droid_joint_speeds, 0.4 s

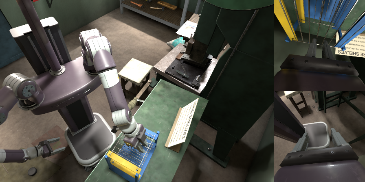R joints 65 96 21 84 32 37 -13, 154 -205 661, -4 82 -58, 100 4 0, 75. L joints -13 27 29 74 -31 32 62, 599 134 1013, 39 18 -90, -41 91 1, 24. Torso joints 747. Base. Camera 801 -64 1786, -49 38 -79, 61 79 1

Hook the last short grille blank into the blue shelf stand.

[0.00, 0.00, 0.00, 0.00, 0.00, 0.00, 0.00, 0.20, 0.00, 0.02, 0.02, -0.01, -0.02, -0.03, 0.02, 1.00, 0.000, 0.000, 0.000, 0.000]
